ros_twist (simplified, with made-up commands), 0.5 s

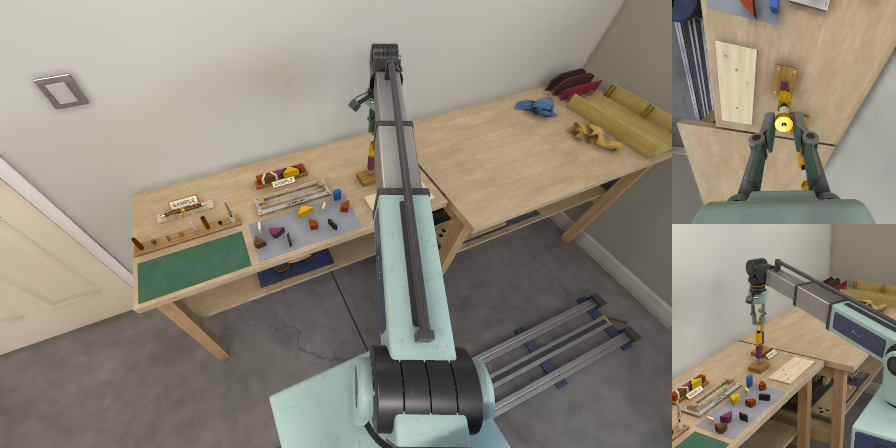R 764 -311 225, 0 0 -100, 97 23 0, 22. Camera 24 141 838, 56 -23 -80, -39 -92 0

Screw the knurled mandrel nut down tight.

twist: {linear: {x: 0.000, y: 0.000, z: 0.000}, angular: {x: 0.00, y: -0.02, z: -1.64}}
gripper: {position: 0.013}
